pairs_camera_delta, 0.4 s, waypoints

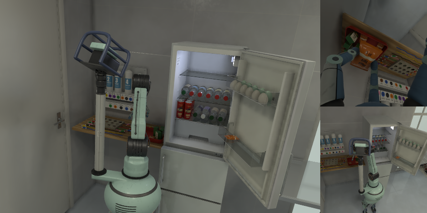R -148 61 1897, 0 82 57, -93 -21 31, 97, tips 0 -47 150, 97 56 127, -8 7 147. Base. Camera 925, 7 -95 -31

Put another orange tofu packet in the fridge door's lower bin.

position x=+5 y=-34 z=-93 rotation rx=+6.2 ry=-5.4 rz=-3.2 grip=-3 thumb thumb_x=+0 thumb_y=+2 thumb_z=+0 index index_x=+0 index_y=+0 index_z=-1 middle middle_x=+1 middle_y=-3 middle_z=-1 | base forward=-1 left=+0 turn_left=+0.0
